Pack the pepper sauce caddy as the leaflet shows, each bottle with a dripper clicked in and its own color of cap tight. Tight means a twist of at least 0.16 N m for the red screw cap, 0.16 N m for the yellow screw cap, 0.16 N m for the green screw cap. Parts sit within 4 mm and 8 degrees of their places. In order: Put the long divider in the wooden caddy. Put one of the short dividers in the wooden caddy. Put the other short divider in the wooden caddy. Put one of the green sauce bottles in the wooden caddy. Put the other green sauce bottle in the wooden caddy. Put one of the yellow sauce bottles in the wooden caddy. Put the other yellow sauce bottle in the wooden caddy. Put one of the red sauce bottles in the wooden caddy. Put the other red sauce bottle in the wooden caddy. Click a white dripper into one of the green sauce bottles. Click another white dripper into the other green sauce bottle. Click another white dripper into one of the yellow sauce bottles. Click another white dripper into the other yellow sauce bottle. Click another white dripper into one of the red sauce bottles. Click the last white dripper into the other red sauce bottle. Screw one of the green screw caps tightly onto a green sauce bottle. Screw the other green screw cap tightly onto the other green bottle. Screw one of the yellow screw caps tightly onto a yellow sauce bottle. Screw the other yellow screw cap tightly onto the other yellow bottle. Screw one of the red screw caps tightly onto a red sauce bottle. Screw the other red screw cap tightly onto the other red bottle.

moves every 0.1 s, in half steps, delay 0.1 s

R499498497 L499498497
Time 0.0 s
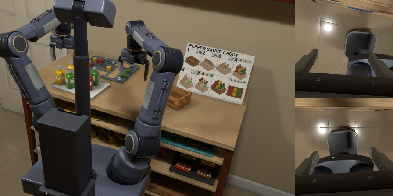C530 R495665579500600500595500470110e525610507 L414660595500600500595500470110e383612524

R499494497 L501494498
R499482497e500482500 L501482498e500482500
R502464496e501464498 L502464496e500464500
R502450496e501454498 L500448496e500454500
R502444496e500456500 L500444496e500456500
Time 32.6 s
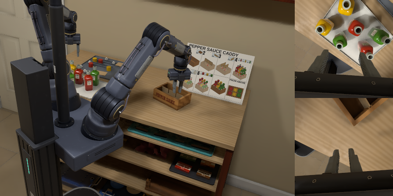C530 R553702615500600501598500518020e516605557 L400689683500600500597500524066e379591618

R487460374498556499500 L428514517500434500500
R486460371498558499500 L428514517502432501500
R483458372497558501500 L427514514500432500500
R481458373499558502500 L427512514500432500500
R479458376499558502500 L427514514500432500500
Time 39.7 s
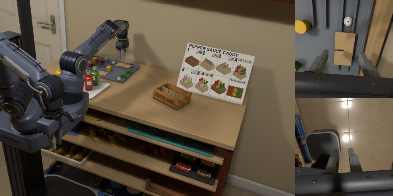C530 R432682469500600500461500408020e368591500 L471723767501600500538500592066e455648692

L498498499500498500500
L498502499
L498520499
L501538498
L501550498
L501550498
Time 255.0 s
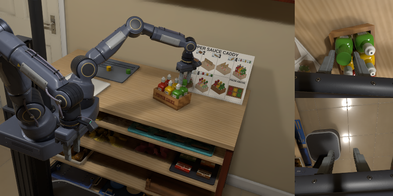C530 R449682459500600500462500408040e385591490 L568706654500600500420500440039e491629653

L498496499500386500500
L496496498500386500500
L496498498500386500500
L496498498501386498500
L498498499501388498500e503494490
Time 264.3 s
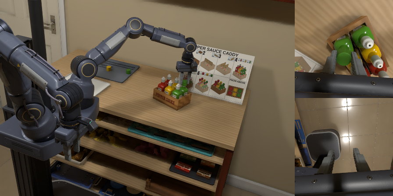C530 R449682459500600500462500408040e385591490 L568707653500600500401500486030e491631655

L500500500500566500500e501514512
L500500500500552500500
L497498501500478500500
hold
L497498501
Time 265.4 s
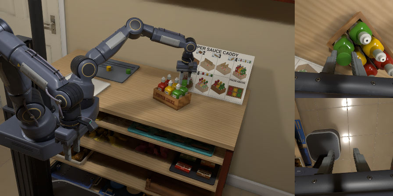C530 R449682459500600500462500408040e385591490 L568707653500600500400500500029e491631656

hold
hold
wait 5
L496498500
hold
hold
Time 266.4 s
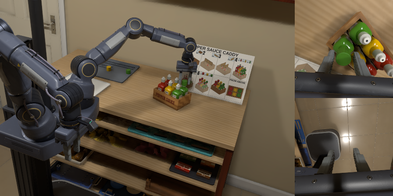C530 R449682459500600500462500408040e385591490 L567707654500600500400500500040e491631656

L497498501
hold
L497492501
L498466499
L497438501501496498500
L490430515501482498500
L481442528500464500500
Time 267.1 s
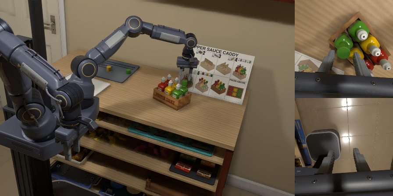C530 R449682459500600500462500408040e385591490 L567699654500600500400500498040e490629655

L476466542500446500500
L474488545498434499500
L471502551500428500500
L470506552500428500500
L470508552500428500500
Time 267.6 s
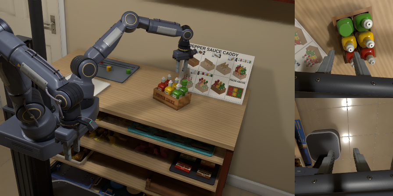C530 R449682459500600500462500408040e385591490 L562694665500600500415500447040e484623656

L468508553500428500500
L469506551500430500500
L467506550500428500503
L467506550498426499500
L465506550498428499500
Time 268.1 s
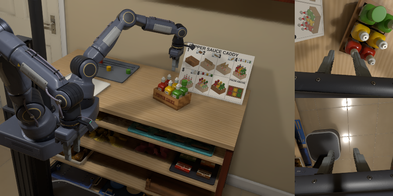C530 R449682459500600500462500408040e385591490 L554696679500600500464500407040e480621658

L463508549500428500500
L462508548500428500500e483496511
L463506546500430500500e483498511
L461504545500430500500
L461504545500428500500
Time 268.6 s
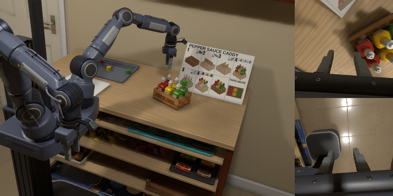C530 R449682459500600500462500408040e385591490 L545699692500600500527499404043e476620661

L459504544500426500500
L457506543500428500500
L457504543500428500500
L455504542500428500500
L456502540500428500500
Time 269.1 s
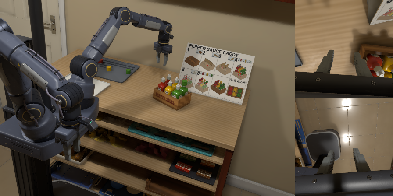C530 R449682459500600500462500408040e385591490 L535701703500600500581500441043e472618662

L455502539500428500500
L453502539500428500500
L451502538500428500500e483496507
L452500536500428500503
L450500535500428500500
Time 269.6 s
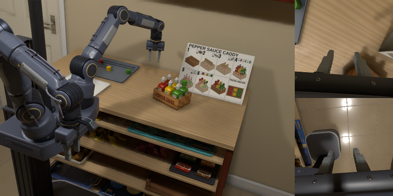C530 R449682459500600500462500408040e385591490 L524702713500600500600500502043e469617663

L451500533500430500500
L448502534500428500500
L449504532500428500500
L450506530500428500500
L448506531500426500500
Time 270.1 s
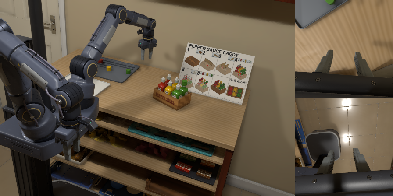C530 R449682459500600500462500408040e385591490 L511703722500600500579500562046e467616664

L449508528500430500500
L448510527500430500500
L446512526500428500500e486500509
L444514525500428500500
L444516525500428500500
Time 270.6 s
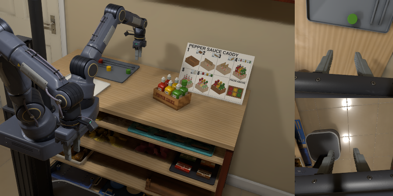C530 R449682459500600500462500408040e385591490 L498706730500600499526500597046e465617665

L445516523502428501500
L448516522502428501500
L449520521500430500500
L453536521500438500500
L460550515500452500500
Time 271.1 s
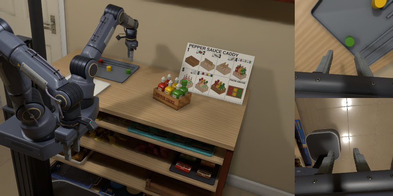C530 R449682459500600500462500408040e386590490 L485711736500600500463500593046e463618668

L476562508500472500500
L490560502
L498538499
L500514500
hold
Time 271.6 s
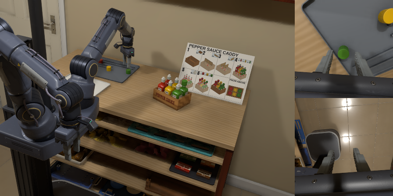C530 R449682459500600500462500408040e386590490 L481724738500600500448500585046e465625672

hold
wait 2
L509512505
L515526510
L515538510
L508542506
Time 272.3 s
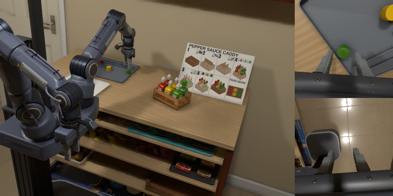C530 R449682459500600500462500408040e386590490 L483727739500600500448500585046e466628674

L502540501
L500534500
L498520499e495510506
hold
hold
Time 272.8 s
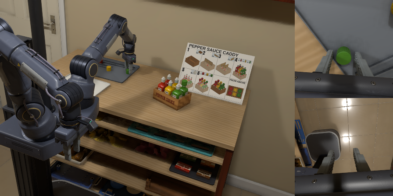C530 R449682459500600500462500408040e385591490 L484736740500600499448501585046e467634677

L498496499501500498460
L498498499501500498460
L498498499500498500460
hold
L499498497500500500469
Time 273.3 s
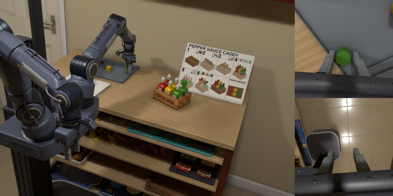C530 R449682459500600500462500408040e385591490 L484736740501600500448500585031e466634677

hold
hold
hold
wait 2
L498468499
L503436495
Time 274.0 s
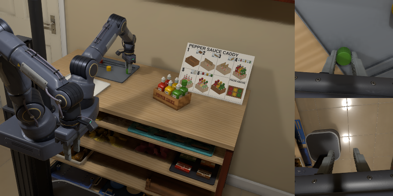C530 R449682459500600500462500408040e385591490 L484736740501600500448501585030e467634677

L524414472500506500500
L547416444500514500500
L572428422500520500500
L583446410499522502500
L587456403499522502500
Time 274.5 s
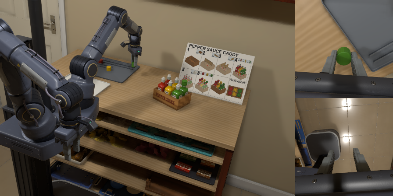C530 R449682459500600500462500408040e385591490 L495717728501600500457500590030e468620667

L587456399500524500500
L581456400500524500500e501462455
L582456399498524499500
L582456399498524499500
L579456397500522500500
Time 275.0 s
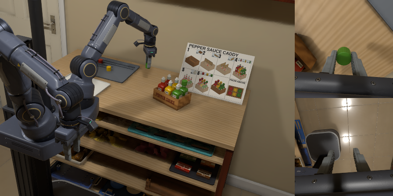C530 R449682459500600500462500408040e385591490 L518706702500600500477500597030e470609654

L578456394500522500500
L576454393500524500500
L574456392500524500500
L573456391500524500500
L572456388498524499500
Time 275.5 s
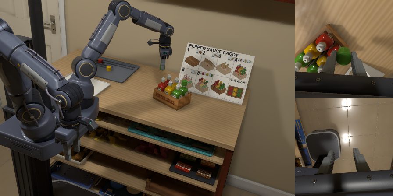C530 R449682459500600500462500408040e385591490 L538695675500600501497499600030e472605644

L570454388498524499500
L566456390500524500500e528508476
L562460395500522500500
L542490427500516500500
L525516457
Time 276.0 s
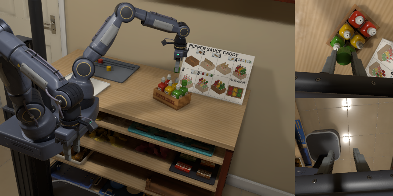C530 R449682458500600500462500408040e385591490 L555685647500600500518500598030e479606637

L508520484498504499500
hold
L497500501
hold
L497502501
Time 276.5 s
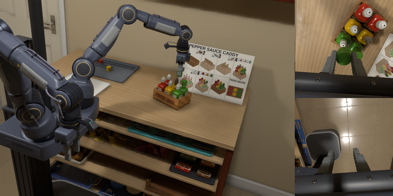C530 R449682459500600500462500408040e385591490 L558688644500600500521500598030e482608636

L498524499
L498548499
L498560499
L498556499
L498544499
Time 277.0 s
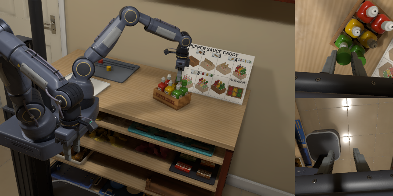C530 R449682458500600500462500408040e385591490 L558698643500600500521500598030e485610636

L497528501
L497522501
L497518501
hold
L496512500
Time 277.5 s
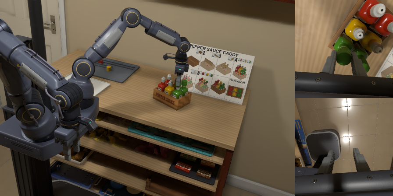C530 R449682458500600500462500408040e385591490 L558704644501600500520500598030e487612636

hold
hold
L497512501501544503500
L497512501501588503500
L497512501501612503500e500514525
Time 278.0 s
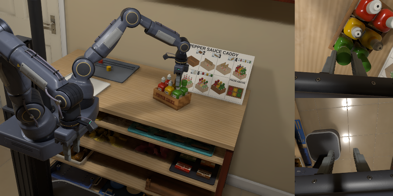C530 R449682458500600500462500408040e386591490 L558705643501600500539500592030e487612636

L497504501502612501500e498512526
L497504501500614500500
L497504501500612500500
L499504502502612501500
L499504502502616501500
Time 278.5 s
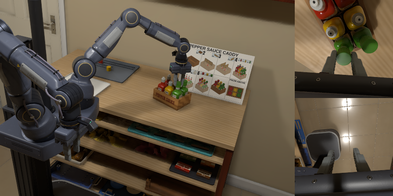C530 R449682458500600500462500408040e385591490 L558705644500600500599500517030e486614642

L499504502502612501500
L500504500500612500500e499512524
L500504500500614500500
L498504499500614500500
L498504499500612500500
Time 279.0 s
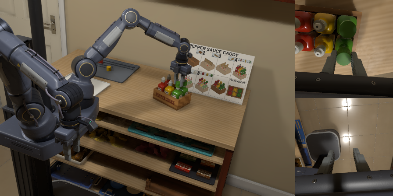C530 R449682458500600500462500408040e385590490 L558705644500600500568500427030e486617647

L498504499500614500500
L498504499500616500500e498516521
L498504499500614500500
L498504499500612500500
L499504497500614500500
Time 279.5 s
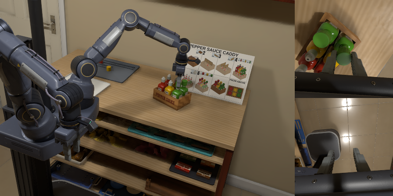C530 R449682458500600500462500408040e385591490 L558705643500600500475500403030e485620651

L496504498500614500500e498516521
L496504498501614498500
L496504498500616500500
L496504498500614500500
L496504498500614500500e499520520
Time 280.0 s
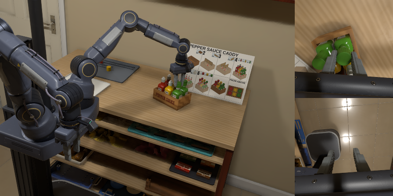C530 R449682458500600500462500408040e386590490 L558705643500600500405500470030e484623656

L496504500500612500500
L496504500499614502500
L496504500499614502500
L496504500500614500500e499522520
L496504500500614500500
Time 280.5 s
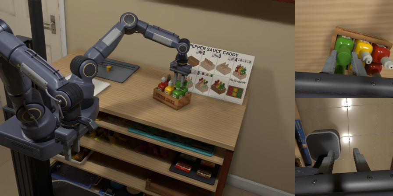C530 R449682458500600500462500408040e385591490 L558705643500600500423500563030e484627660

L496504500502614501500
L496504500501604503500
L495504502499570502500
L495504502
L496504500500506500500
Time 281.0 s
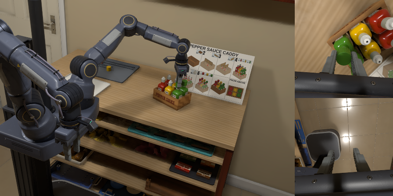C530 R449682458500600500462500408040e385591490 L558705643501600500492500600030e483630663

L496504500
hold
L498498499500500500500
hold
hold
L497498501
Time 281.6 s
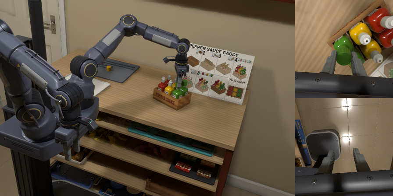C530 R449682459500600500462500408040e385591490 L558705643501600500493500600030e483630663

L497498501500500500510
L497498501500500500509
hold
hold
hold
hold
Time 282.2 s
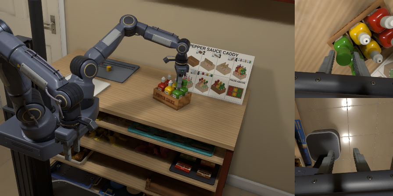C530 R449682459500600500462500408040e385591490 L558705643501600500493500600039e483630663

L498498499500496500500
L496500498500464500500
L496502500500422500500
L496502500500396500500
L498500499500388500500
L499498497500386500500e502488488
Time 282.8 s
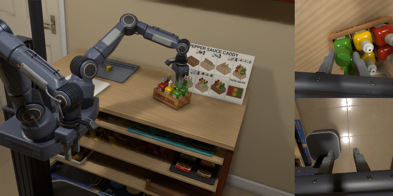C530 R449682459500600500462500408040e385591490 L558706643500600500450500587039e483628661

L499496497498386499500
L498498499501390498500
L498496499501388498500
L498496499500388500500
L499498502498388499500e503490486
